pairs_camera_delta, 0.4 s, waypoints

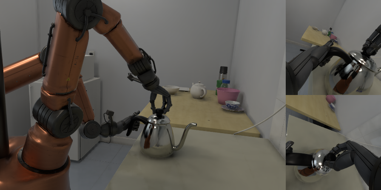R 63 61 911, -6 97 25, 87 -7 49, 27, tips 13 19 104, 19 58 105, 3 60 105, -10 52 102. L -1 132 959, 97 21 -10, -16 27 -95, 0, tips 55 -80 67, 19 -43 67, 4 -43 64, -10 -43 63. Camera 419, 5 -98 -21

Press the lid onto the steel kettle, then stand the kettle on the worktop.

R: position x=-1 y=+15 z=+3 rotation rx=-0.1 ry=+0.0 rz=+0.1 grip=-20 thumb thumb_x=+4 thumb_y=+34 thumb_z=-14 index index_x=-2 index_y=-20 index_z=-7 middle middle_x=+0 middle_y=-12 middle_z=-4 ring ring_x=+0 ring_y=-3 ring_z=-1 | L: position x=-1 y=+0 z=+0 thumb thumb_x=+0 thumb_y=+0 thumb_z=+0 index index_x=+0 index_y=+0 index_z=-2 middle middle_x=+0 middle_y=+0 middle_z=-1 ring ring_x=+0 ring_y=+0 ring_z=+1
